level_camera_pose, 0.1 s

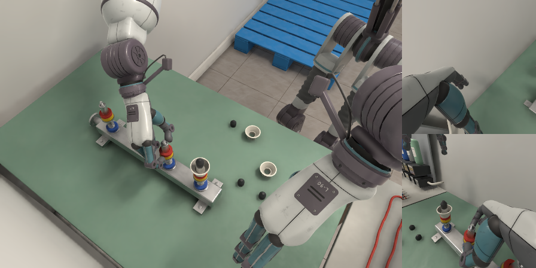R -102 665 388, 41 91 -9, -22 0 -98, 28, tips 24 24 134, 25 91 136, 9 54 89. L 112 472 132, 0 100 0, 77 0 64, 119, tips 21 13 152, 30 -130 154, 6 -130 154. Base. Camera 794, -1 83 55, 100 2 0
R474666347541591491478500402028t500500500i500500500m500500500 L528618283500600500577500564119t500500500i500500500m500500500 B500500500

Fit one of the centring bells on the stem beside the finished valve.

R474664347541591491478500402028i500501499m500500503
